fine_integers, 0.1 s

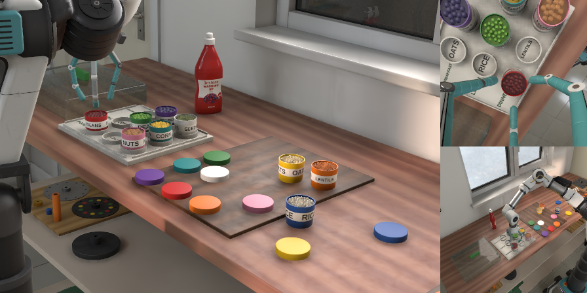R 529 -357 1036, 0 0 -100, -21 98 0, 66, tips 0 -39 199, 34 19 200, -34 20 199. Base. Camera -1166 133 1603, 83 -42 -37, -44 -90 2
52850,-35734,103648,3250,-31229,17,6563,0,-3931,19901,3415,1948,19958,-3368,1970,19935,0,0,0

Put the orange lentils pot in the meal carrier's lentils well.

52849,-35718,103695,3246,-31226,17,6616,0,-3884,19905,3413,1982,19958,-3365,1977,19940,44,45,-28
